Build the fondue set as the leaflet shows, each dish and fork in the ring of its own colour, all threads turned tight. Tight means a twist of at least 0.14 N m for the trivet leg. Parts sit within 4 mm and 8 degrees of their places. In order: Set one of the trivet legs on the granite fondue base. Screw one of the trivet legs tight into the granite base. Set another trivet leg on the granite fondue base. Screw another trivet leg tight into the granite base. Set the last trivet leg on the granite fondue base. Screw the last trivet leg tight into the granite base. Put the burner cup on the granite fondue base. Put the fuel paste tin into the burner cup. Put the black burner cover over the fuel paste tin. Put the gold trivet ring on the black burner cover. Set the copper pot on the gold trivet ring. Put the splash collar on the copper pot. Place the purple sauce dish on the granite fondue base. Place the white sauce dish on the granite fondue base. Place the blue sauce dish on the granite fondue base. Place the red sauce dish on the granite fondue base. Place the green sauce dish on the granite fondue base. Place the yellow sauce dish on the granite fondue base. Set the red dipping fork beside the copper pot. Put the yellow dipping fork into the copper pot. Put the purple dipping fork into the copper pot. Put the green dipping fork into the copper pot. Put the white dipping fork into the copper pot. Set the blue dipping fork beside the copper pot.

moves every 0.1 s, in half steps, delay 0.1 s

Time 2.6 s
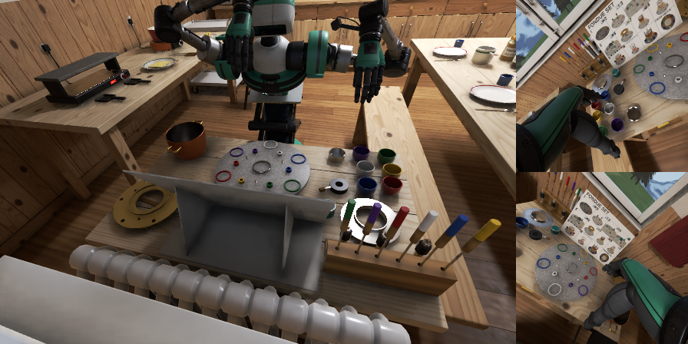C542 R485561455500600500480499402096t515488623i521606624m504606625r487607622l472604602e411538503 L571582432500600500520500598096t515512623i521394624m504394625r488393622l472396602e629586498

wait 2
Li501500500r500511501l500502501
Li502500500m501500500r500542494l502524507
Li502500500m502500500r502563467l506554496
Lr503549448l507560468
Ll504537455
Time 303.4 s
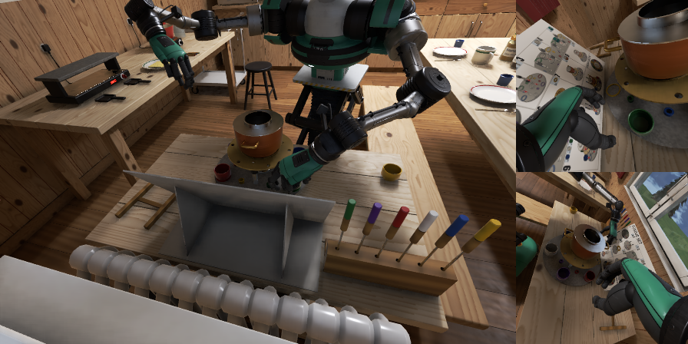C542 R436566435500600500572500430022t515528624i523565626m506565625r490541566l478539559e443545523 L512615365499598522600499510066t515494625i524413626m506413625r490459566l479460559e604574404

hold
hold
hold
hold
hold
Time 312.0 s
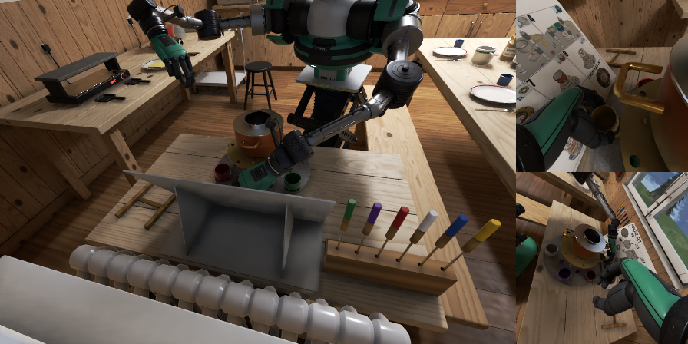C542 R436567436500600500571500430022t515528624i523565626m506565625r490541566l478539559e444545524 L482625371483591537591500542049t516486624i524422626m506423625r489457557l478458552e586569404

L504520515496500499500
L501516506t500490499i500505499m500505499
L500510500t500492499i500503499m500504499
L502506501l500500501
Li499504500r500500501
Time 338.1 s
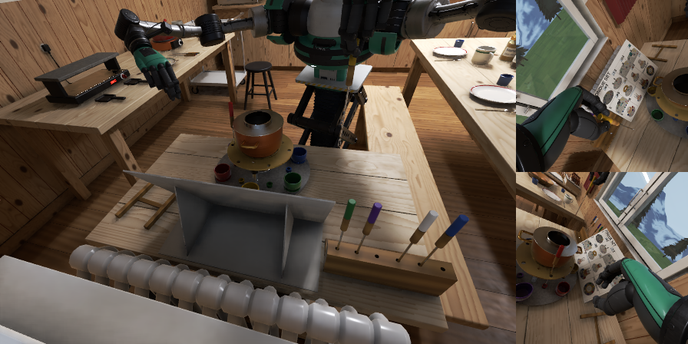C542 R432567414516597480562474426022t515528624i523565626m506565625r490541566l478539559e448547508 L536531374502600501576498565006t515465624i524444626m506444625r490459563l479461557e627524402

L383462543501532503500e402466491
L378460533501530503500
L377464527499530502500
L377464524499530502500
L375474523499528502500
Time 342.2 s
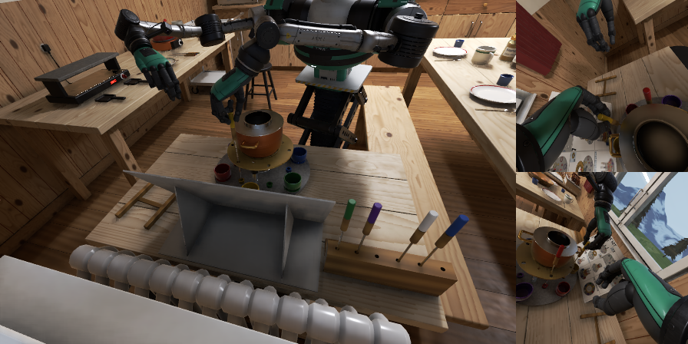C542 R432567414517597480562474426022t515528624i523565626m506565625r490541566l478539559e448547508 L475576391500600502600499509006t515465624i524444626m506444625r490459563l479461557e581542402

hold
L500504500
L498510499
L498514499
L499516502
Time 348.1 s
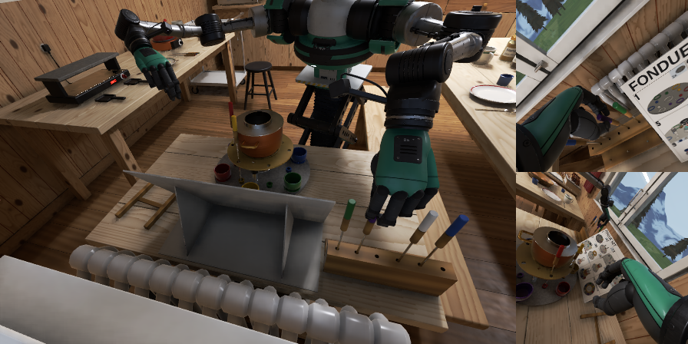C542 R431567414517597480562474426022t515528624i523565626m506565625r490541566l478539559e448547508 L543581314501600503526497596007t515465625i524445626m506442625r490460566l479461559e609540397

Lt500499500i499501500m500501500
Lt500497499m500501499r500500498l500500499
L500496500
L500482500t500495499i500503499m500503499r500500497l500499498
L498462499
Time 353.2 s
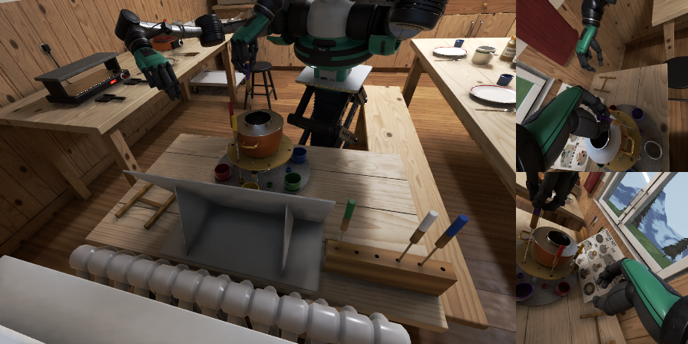C542 R431567414517597480562474426022t515528624i523565626m506565625r490541566l478539559e448547508 L486560432500600498591501543005t515464625i524446626m507443626r490460563l479460557e583524404

L502504501
hold
hold
hold
L501508498
L501520498
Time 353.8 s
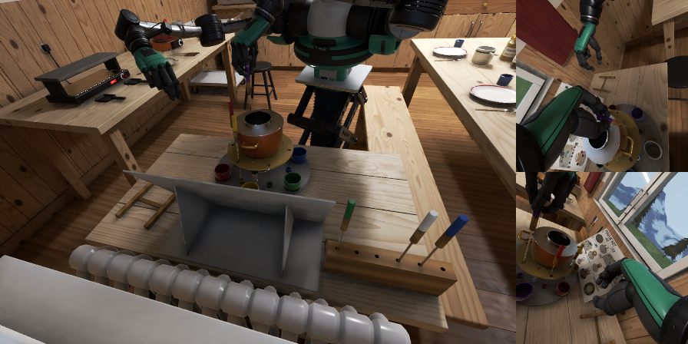C542 R431567414517597480562474426022t515528624i523565626m506565625r490541566l478539559e448547508 L486561432500600498591501542005t515464625i524446626m507443626r490460563l479460557e583525404

L503536499
L502546501
L502550501
L500548500
L502540501e502512497
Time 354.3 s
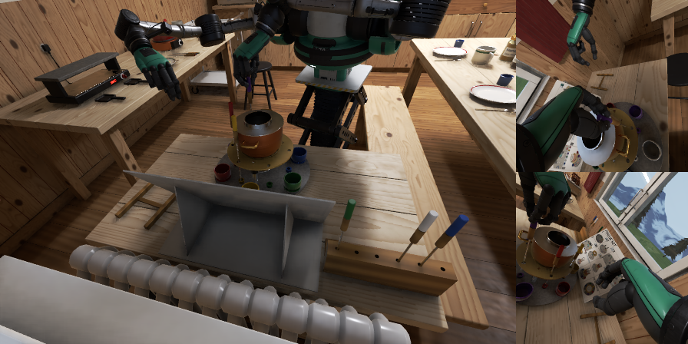C542 R431567414517597480562474426022t515528624i523565626m506565625r490541566l478539559e448547508 L486570432500600498591501543005t515464625i524446626m507443626r490460563l479460557e584529402

L501528503
L500512500
L500504500
hold
hold
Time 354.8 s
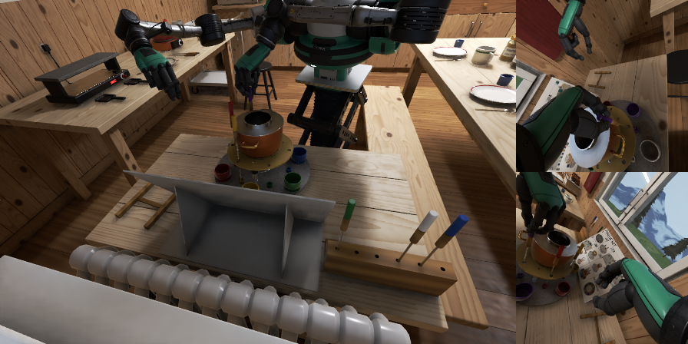C542 R431567414517597480562474426022t515528624i523565626m506565625r490541566l478539559e448547508 L486576431500600498590501543005t515464625i524446626m507443626r490460563l479460557e584531402

hold
L499504502
L497508501
L497512501
L498514499
L500516500
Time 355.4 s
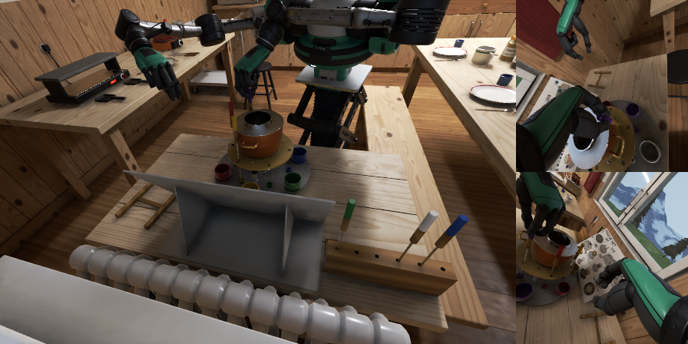C542 R431567414517597480562474426022t515528624i523565626m506565625r490541566l478539559e448547508 L485578431500600498590501543005t515464625i524446626m507443626r490460563l479460557e583532402

L502514501
L502508501
hold
hold
hold
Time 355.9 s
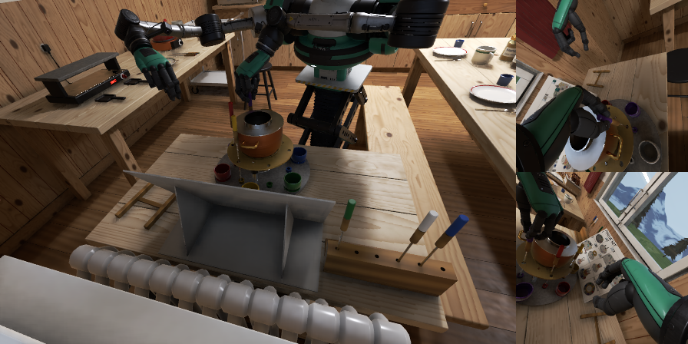C542 R431567414517597480562474426022t515528624i523565626m506565625r490541566l478539559e448547508 L485581431500600498590501543005t515464625i524446626m507443626r490460563l479460557e583533402

hold
Lt500498499i500501500m500502499
Lt500501500i500501500m500501500
L500500500i500499500m500499500
Lt500501500i500498500m500498500
Lt500502500i500497500m500497500
Lt500503500i500496500m500497500
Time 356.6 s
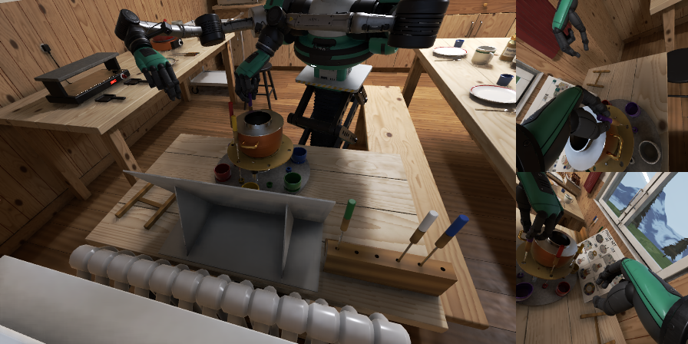C542 R431567414517597480562474426022t515528624i523565626m506565625r490541566l478539559e448547508 L485581431500600498590501543008t515466625i524445626m507441626r490460563l479460557e583533402

Lt500505500i500491500m500494500r500500501l500500501
Lm500496500r500500502
Lt500502500l500500501
Lr500500502l500500501
hold
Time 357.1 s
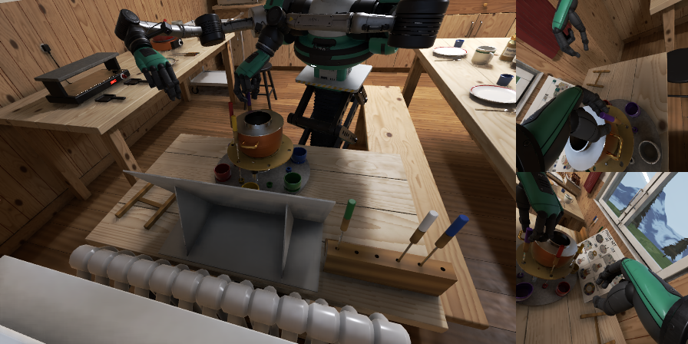C542 R431567414517597480562474426022t515528624i523565626m506565625r490541566l478539559e448547508 L485581431500600498590501543020t515471625i524436626m507436626r490460565l478460558e583533402

Li499500500
L500490500l501501501
L500472500
L503452492t500501500i500498500m500499500
L510438482500498500500
L519442455500492500500i500499500e532474495
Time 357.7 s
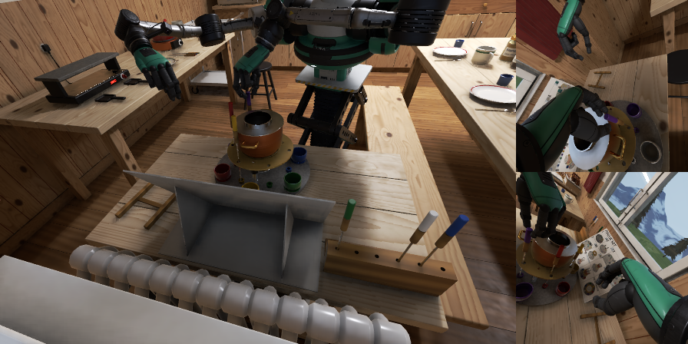C542 R431567414517597480562474426022t515528624i523565626m506565625r490541566l478539559e448547508 L485574430500600498590501543022t515471625i523435626m507435626r490460566l479461560e584530402

L534464419500486500500e551486489
L546484391501480498500e563498485
L551494380501476498500
L552496378501474498500
L551496380501474498500
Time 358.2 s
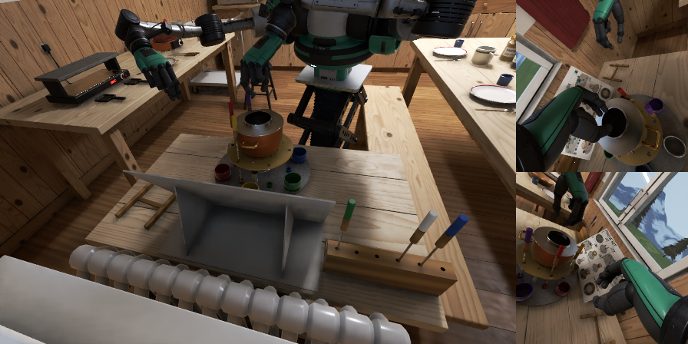C542 R432567414517597480562474426022t515528624i523565626m506565625r490541566l478539559e448547508 L496567407501600499583500556023t515472625i523434626m507435626r490460566l479461560e599530399

L551496380501472498500
L551496380498470499500e540502498
L551498380500468500500e532498500
L551496380500468500500
L551496380501468498500
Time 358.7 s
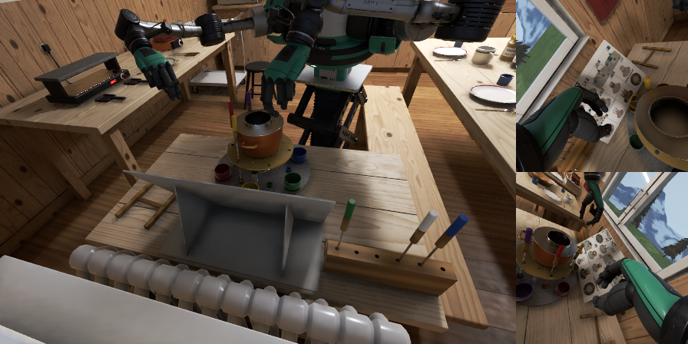C542 R432567414517597480562474426022t515528624i523565626m506565625r490541566l478539559e448547508 L509566375501600501565499576023t515472625i523434626m507435626r490460566l479461560e609532398

L550494381501468498500
L550496381500470500500
L551498380500472500500e497500501
L551500380498474499500e486496500
L551500380498474499500e476498500
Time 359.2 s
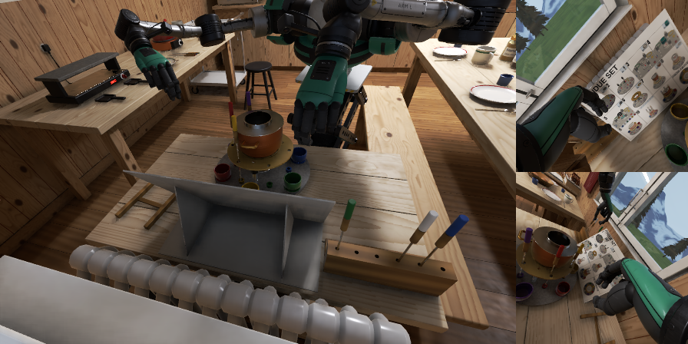C542 R432567414516597480562474426022t515528624i523565626m506565625r490541566l478539559e448547508 L521566347501600503545497589023t515472625i523434626m507435626r490460566l479461560e610533398

L548504387498478499500e467502499
L543508398500482500500
L533516421499488502500
L519520448497492501500
L509516472
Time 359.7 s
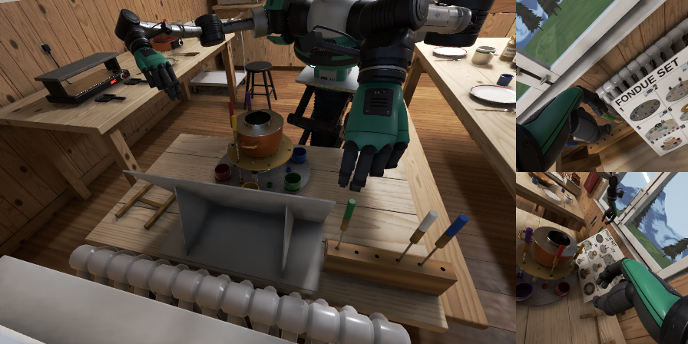C542 R431567414516597480562474426022t515528624i523565626m506565625r490541566l478539559e448547508 L533568319500600504527496596023t515472625i523434626m507435626r490460566l479461560e600534398

L504508491498498499500
hold
hold
hold
hold
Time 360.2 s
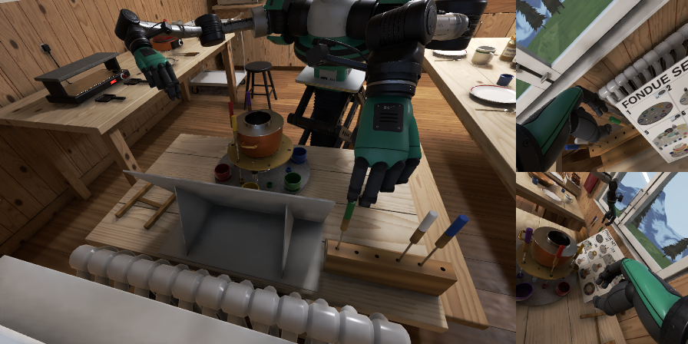C542 R431567414517597480562474426022t515528624i523565626m506565625r490541566l478539559e448547508 L534570316501600504526496596023t515472625i523434626m507435626r490460566l479461560e599534398

L497512501
L494526501
L496540502499500502500
L497544501t500498500i500502500m500502500
L500540500
L500528500t500495500i500503500m500504500
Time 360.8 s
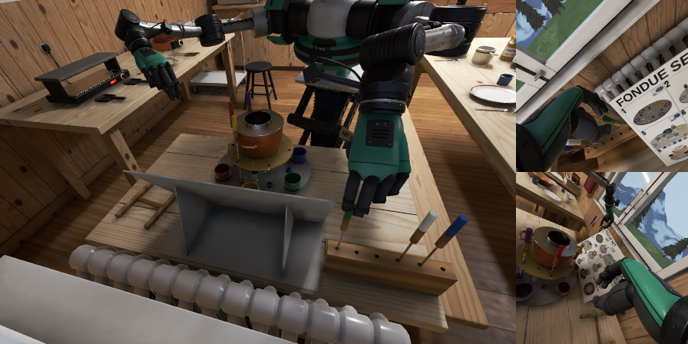C542 R432567414517597480562474426022t515528624i523565626m506565625r490541566l478539559e448547508 L533578316500600503526497597021t515471625i523435626m507436626r490460566l479461560e600539397

L501516503t500493499i500506499m500506499
Lt500493499m500506499
Lt500494500i500505500m500506500
L500498500t500496500i500504500m500505500
Lt500501500i500504500m499500500
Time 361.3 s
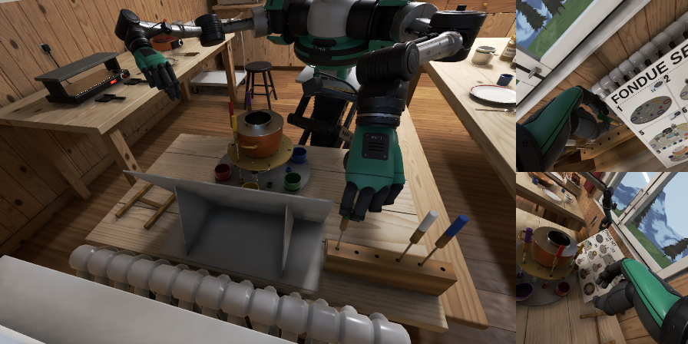C542 R432567414517597480562474426022t515528624i523565626m506565625r490541566l478539559e448547508 L533581316500600503526497597007t515464625i524441625m507442626r490460566l479461560e601540397

Lt500496498i500501499m499502498r500500499
Li500499499r500500498l500500498
L500496500t501494499i499500500r500500497
L500482500m500502500
L501464498
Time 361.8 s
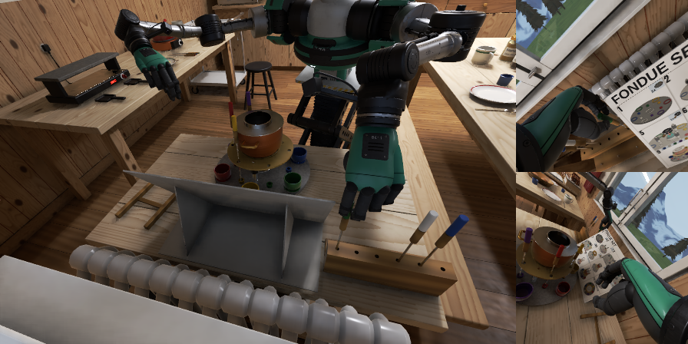C542 R432567414517597480562474426022t515528624i523565626m506565625r490541566l478539559e448547508 L533581316500600503526497597006t515463624i524441625m506443625r490460564l479461558e601540397

L501448498t500497499i500503499l500499499
L498440499e485472504
L498436499e481466506
L500436500
L505438513498504499500
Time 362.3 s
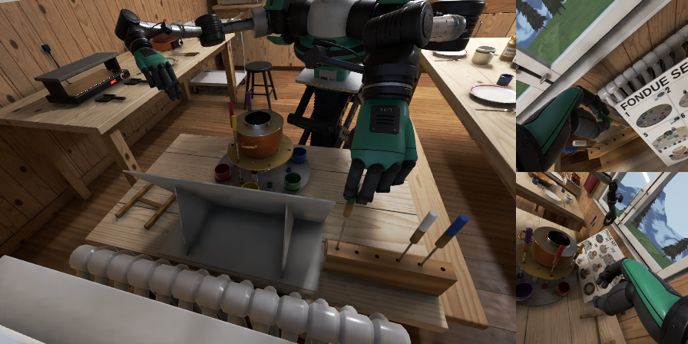C542 R431567414517597480562474426022t515528624i523565626m506565625r490541566l478539559e448547508 L532567316500600503526497596006t515464625i524442625m506444626r490460563l479460557e597532398

L511444534498508499500
L522460564500516500500
L531476589502524501500
L536488610500530500500e618508508
L537488620500536500500e610504517
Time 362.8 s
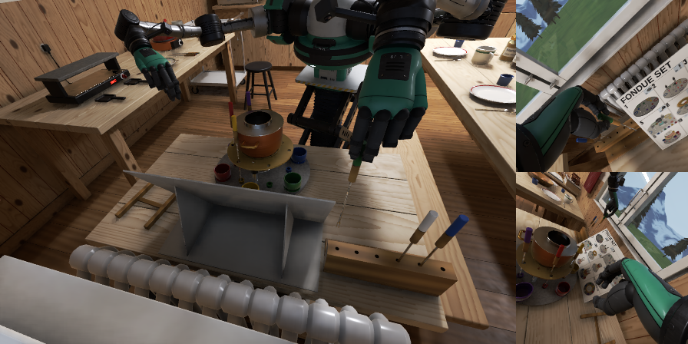C542 R431567414517597480562474426022t515528624i523565626m506565625r490541566l478539559e448547508 L537557330501600502539498592006t515464625i524442625m506444626r490460563l479460557e618531399

Re501502498 L528488626503542499500
L512484627503546499500
L484492622503548499500
L450484611502550501500e508494503
L421486594502550501500
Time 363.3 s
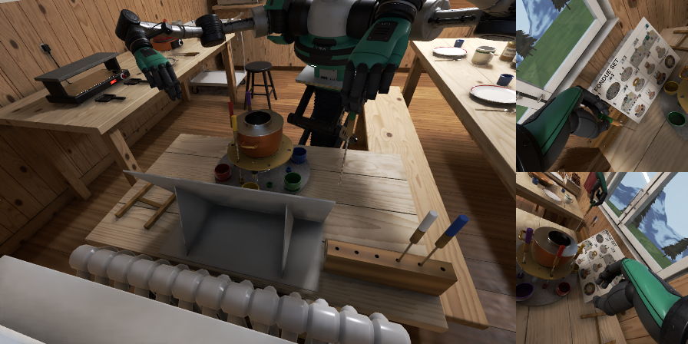C542 R432567414516597480562474426022t515528624i523565626m506565625r490541566l478539559e448547508 L539553361501600500570499571006t515464625i524442625m506444626r490460563l479460557e632532402

L400488575502548501500
L384490556502544501500
L379492546502540501500e402488484
L386498538502536501500e406488492
L400504533501528503500
